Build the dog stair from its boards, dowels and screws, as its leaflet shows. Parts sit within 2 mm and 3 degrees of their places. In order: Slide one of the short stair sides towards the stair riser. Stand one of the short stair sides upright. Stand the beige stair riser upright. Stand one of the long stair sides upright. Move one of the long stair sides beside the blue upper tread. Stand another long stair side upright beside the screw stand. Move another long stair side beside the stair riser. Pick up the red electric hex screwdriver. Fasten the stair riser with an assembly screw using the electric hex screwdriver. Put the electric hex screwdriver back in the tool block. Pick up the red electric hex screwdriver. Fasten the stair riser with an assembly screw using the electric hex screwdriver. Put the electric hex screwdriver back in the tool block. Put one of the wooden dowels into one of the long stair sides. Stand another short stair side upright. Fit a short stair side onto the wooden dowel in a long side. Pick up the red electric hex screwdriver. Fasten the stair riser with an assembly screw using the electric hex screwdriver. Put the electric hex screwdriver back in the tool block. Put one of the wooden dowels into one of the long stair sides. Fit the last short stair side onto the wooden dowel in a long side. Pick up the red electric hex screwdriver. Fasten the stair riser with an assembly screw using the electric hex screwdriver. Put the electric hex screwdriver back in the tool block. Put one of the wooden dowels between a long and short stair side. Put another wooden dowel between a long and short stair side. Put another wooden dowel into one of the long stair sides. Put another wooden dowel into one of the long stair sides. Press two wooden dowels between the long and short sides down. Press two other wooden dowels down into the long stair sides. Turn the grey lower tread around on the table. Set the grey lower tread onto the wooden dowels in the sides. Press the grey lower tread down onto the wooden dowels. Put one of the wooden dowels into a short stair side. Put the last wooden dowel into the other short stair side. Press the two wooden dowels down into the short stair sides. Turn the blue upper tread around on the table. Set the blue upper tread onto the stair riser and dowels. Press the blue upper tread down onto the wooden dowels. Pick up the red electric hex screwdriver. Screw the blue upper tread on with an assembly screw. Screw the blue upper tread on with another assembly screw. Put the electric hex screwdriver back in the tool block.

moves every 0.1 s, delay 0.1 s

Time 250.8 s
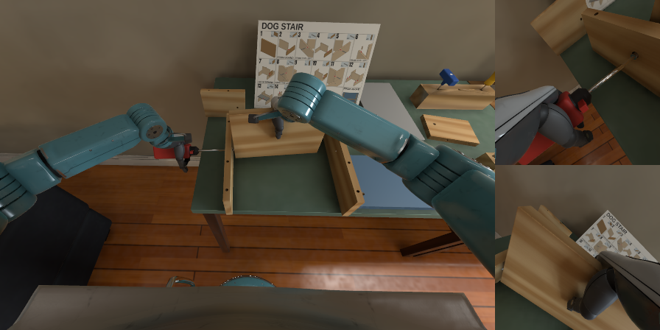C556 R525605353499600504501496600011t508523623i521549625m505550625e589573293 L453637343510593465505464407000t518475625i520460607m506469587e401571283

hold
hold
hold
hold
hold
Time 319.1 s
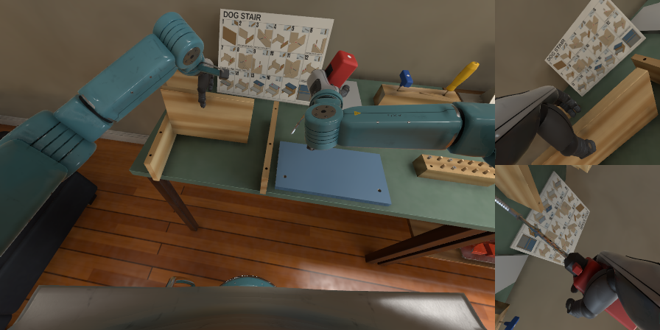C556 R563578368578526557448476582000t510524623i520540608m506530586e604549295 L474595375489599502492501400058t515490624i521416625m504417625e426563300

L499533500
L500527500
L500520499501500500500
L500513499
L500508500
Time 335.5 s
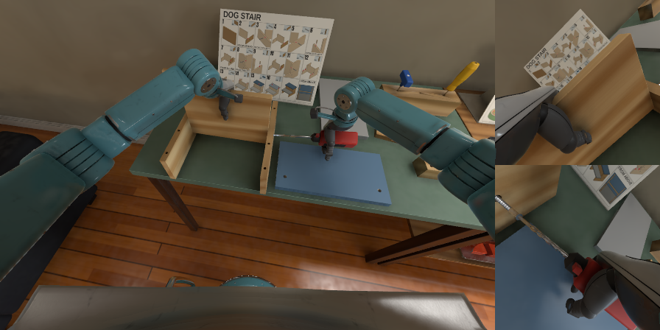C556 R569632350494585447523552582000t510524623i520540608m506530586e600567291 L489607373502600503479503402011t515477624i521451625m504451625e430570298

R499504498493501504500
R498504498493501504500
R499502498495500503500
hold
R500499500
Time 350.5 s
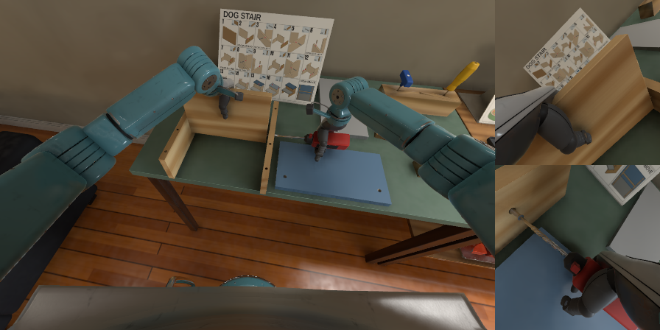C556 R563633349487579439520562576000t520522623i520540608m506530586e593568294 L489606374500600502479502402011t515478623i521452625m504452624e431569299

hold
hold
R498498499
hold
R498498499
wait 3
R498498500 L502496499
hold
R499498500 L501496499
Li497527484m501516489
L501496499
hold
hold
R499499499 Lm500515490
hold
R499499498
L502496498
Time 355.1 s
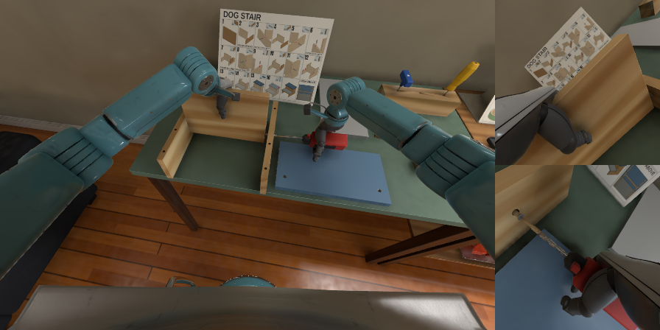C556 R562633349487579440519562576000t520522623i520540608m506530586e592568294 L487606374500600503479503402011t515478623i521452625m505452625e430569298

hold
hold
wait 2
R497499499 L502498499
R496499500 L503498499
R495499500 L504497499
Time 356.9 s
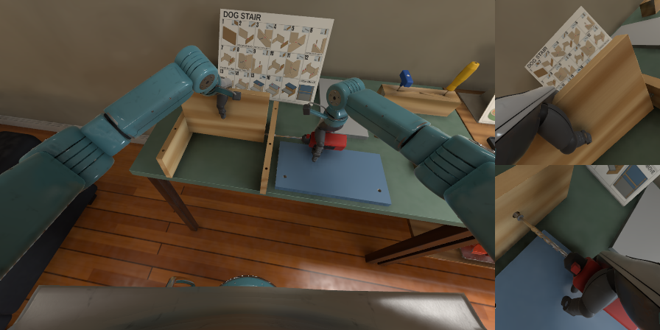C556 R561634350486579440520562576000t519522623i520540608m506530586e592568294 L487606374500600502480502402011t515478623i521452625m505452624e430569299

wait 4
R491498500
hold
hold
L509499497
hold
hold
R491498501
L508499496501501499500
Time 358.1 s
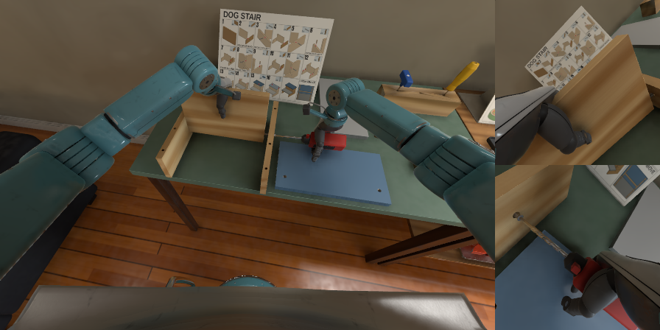C556 R561634350486579440520562576000t519522623i520540608m506530586e592568294 L487606375500600502480502402011t514478623i521452625m505452624e430569299

L508499495502501499500
L508500495
L509500496502501498500
L509500496
L508500496502501499500t506454480i496531481m501514491
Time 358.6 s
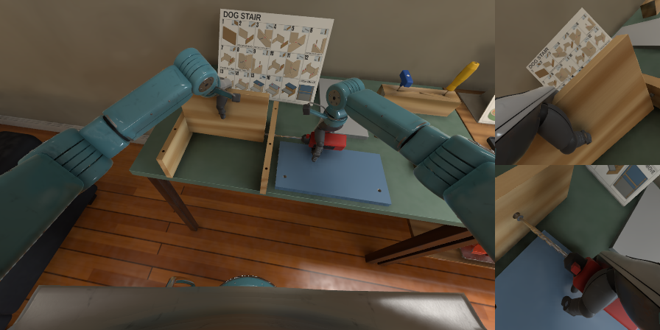C556 R561634350486579440520562576000t519522623i520540608m506530586e592568294 L487606374501600505480505402011t514478623i521452625m505452625e429570298

hold
hold
hold
L509499496
hold
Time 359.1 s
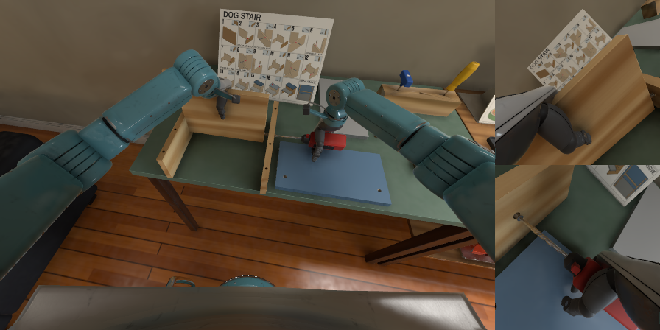C556 R561634350486579440520562576000t519522623i520540608m506530586e592568294 L487606374501600506480506402011t514478624i521452625m504452624e429570298

R490498501
hold
hold
hold
hold
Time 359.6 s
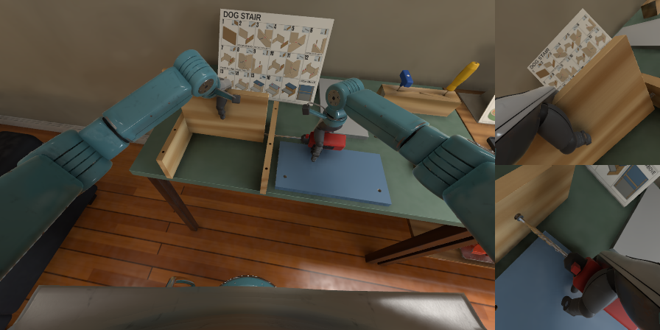C556 R560634350486579440520562576000t518522623i520540608m505531586e592568294 L487606374500600506480506402011t513478624i521452625m503452624e429570298

R491497501
R490497501
hold
hold
hold
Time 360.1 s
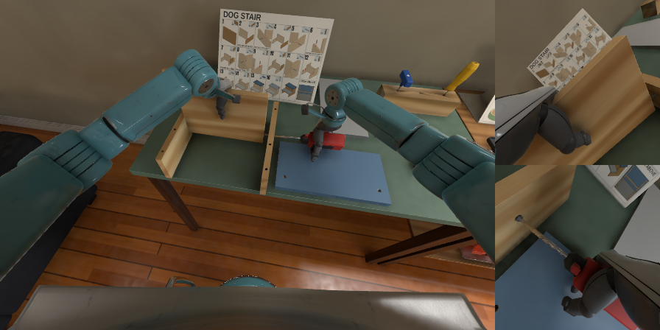C556 R560634350486579440520561576000t518522623i520540608m505531586e591568294 L487606374500600506480505402011t513478624i521452625m503452624e429570298

R491497501
L508499496
hold
hold
hold
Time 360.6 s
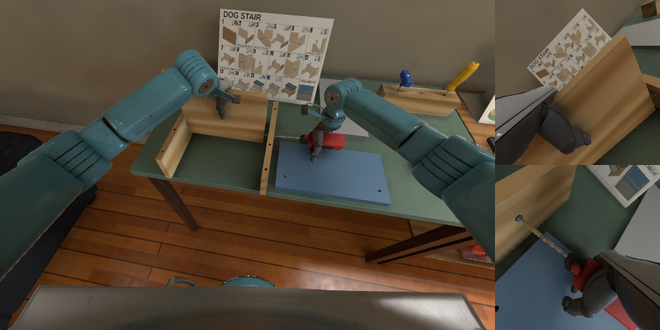C556 R559634350486579440520561576000t518522623i520540608m505531586e591568294 L487606374500600506480505402011t513478624i521452625m504452624e429570298

hold
hold
R491497501
R491497501
hold
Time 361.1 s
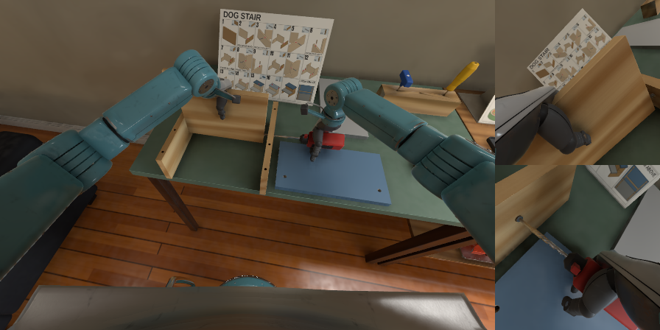C556 R559634350486579440520561576000t518522623i520540608m505531586e591568294 L487606374500600505480505402011t513478624i521452625m504452624e429570298

R490498500
L509499496
R491497501 L510499495
L510500495502502499500
R490498501
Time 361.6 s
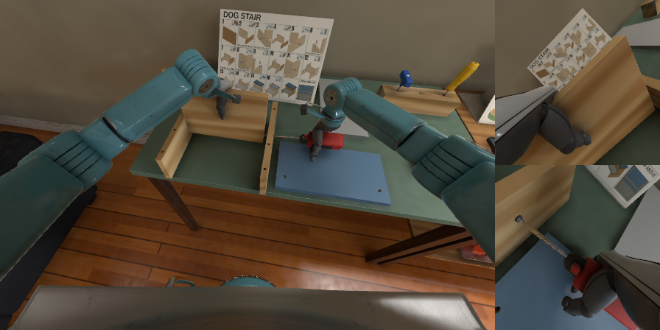C556 R559634350486579440520561576000t518522623i520540608m505531586e591568294 L487606374500600506480506402011t513478624i521452625m504452624e429570298

L509500495
hold
L510500495
L510500496
hold
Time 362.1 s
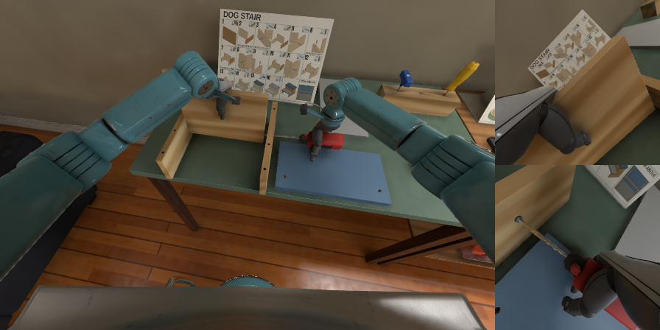C556 R559634350486579441520561577000t518522623i520540608m505531586e591568294 L487606374500600506480506402011t512478624i521452625m504452624e429570297

hold
hold
hold
R490498500
R490498500
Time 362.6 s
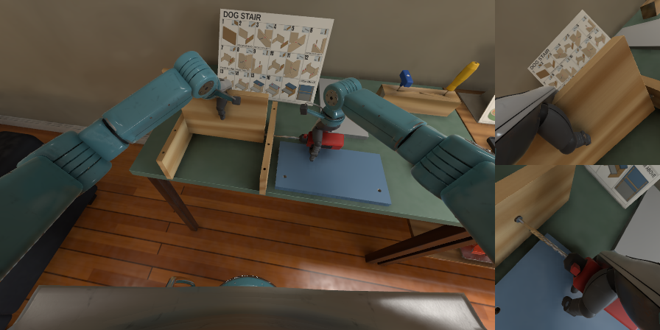C556 R559634350486579441520561577000t518522623i520540608m505531585e591568294 L487606374500600506480506402011t512478624i521452625m504452624e429570297

hold
hold
hold
R490498501
hold
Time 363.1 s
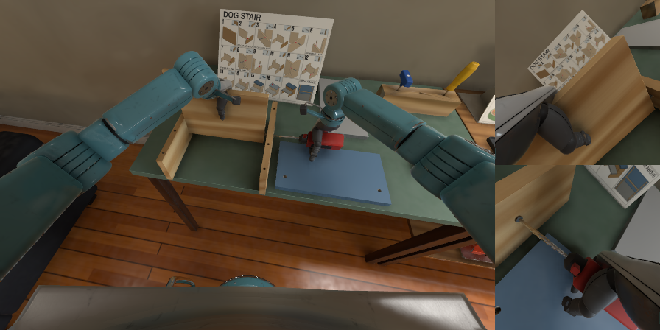C556 R559634350486579441520561577000t518522623i520540608m505531585e591568294 L487606374500600506480506402011t512478624i521452625m504452624e429570297

hold
R490497500
hold
hold
R490498501
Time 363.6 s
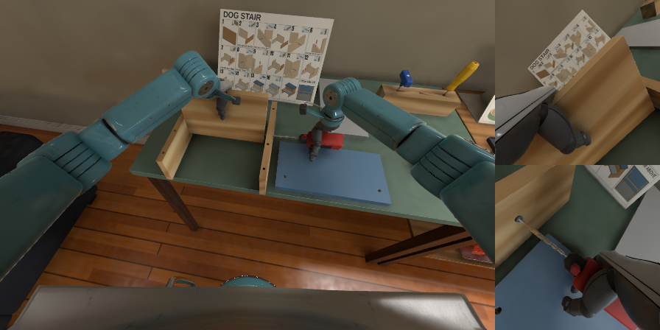C556 R558634350486579441520561577000t518522623i520540608m505531585e591568294 L487606374500600506480506402011t512479624i521452625m504452624e429570297

hold
hold
hold
hold
hold
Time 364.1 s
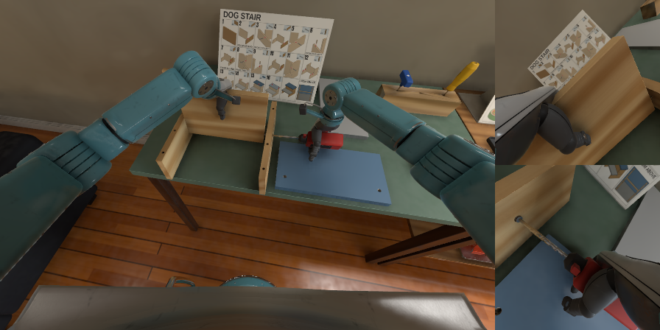C556 R558634350486579441520561577000t518522623i520540608m505531585e591568295 L487606374500600506480506402011t512479624i521452625m504452624e429570298

hold
L510500496502501499500
L511500495
L512500495
L513500495501502499500
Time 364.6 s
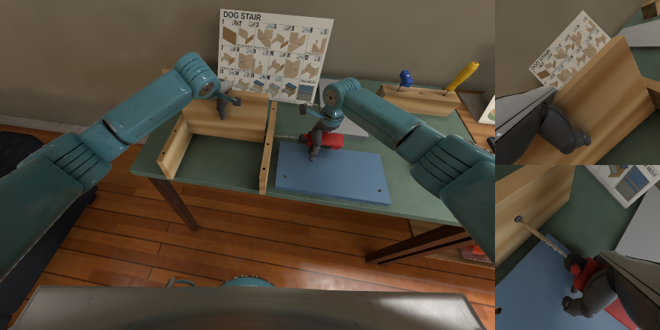C556 R558634350485579440520561576000t518522623i520539608m505531585e591568295 L487606374500600508480508402011t512479624i521452625m504452624e429571297

L513500495
L513500495502502499500
L513501495
hold
R490498500
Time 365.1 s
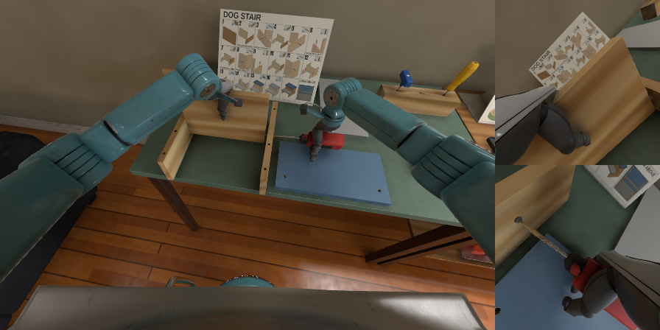C556 R559634350485579441520561577000t517523623i520539608m505531585e591569294 L488606373501600508480508402011t511479624i521452625m504452624e429571297

hold
R489497500 L511500495
hold
hold
R490498500
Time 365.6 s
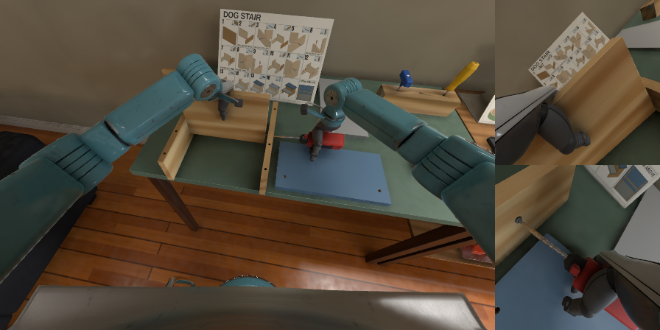C556 R559634350485579441520561577000t517523623i520539608m505531585e591569294 L488606373501600508480508402011t511479624i521452625m504452624e429571297

hold
hold
hold
hold
hold
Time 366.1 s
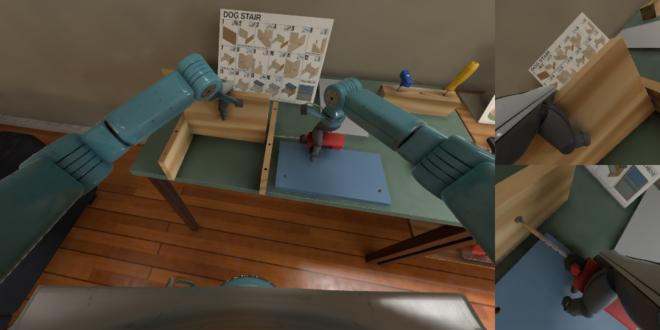C556 R559634350485579441520561576000t518523623i520539608m505531585e591569294 L489606373501600508480508402011t511479624i521452625m504452624e429571297

R489498501
hold
R490498501
hold
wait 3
L511500496
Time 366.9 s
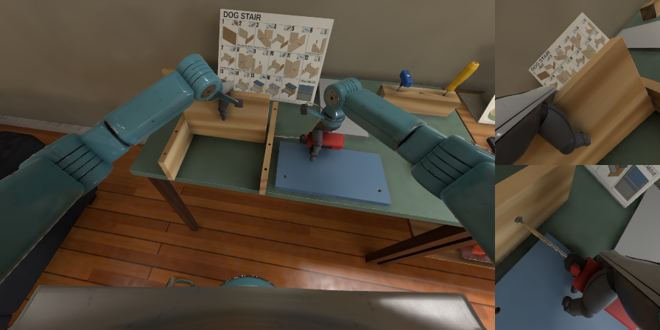C556 R559634350485579440520561576000t518523623i520539608m505531585e591569294 L489606373501600509480508402011t511479624i521452625m504452624e429571297

hold
L512501496
L512501495502502499500
L513501495
hold
